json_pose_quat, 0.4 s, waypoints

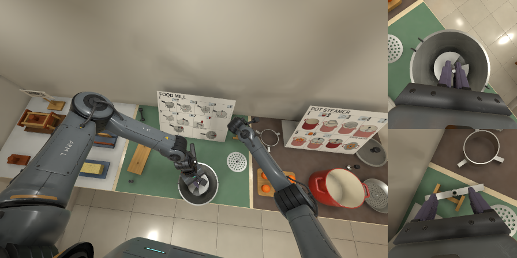R 590 -214 102, 33 -39 -86, -77 -64 0, 74. L 239 -7 147, -33 -37 -87, -73 69 -2, 12. Base. Camera 215 11 941, 35 7 -93, 20 -98 0
{"right": {"position": [0.590, -0.214, 0.102], "rotation": [0.114, 0.874, -0.407, 0.239], "gripper": 0.074}, "left": {"position": [0.239, -0.007, 0.147], "rotation": [0.231, 0.381, -0.889, 0.111], "gripper": 0.012}, "base": [0.000, 0.000, 0.000]}

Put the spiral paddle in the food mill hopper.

{"left": {"position": [0.239, -0.007, 0.128], "rotation": [0.230, 0.381, -0.888, 0.112], "gripper": 0.000}}
